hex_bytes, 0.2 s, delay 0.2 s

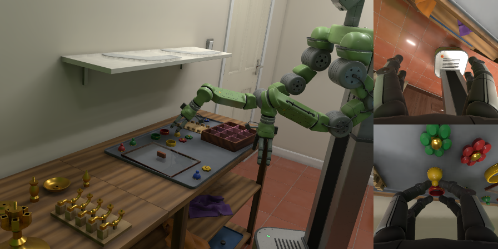R 7 608 1691, -53 84 12, -23 0 -97, 12, tips 18 -15 146, 18 13 147, -18 14 146, -18 -14 146. L 384 571 1352, 0 100 0, 4 0 100, 126, tips 18 74 147, 18 -74 147, -18 -74 147, -18 74 147. Base. Camera 657, 4 33 94, 99 -11 0

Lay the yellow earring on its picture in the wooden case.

7DB7F27BF800800800FFF80081C7E18007A27CE8007B97D38008477D3800800800800800800000800800800800800800800800800800800800800800800
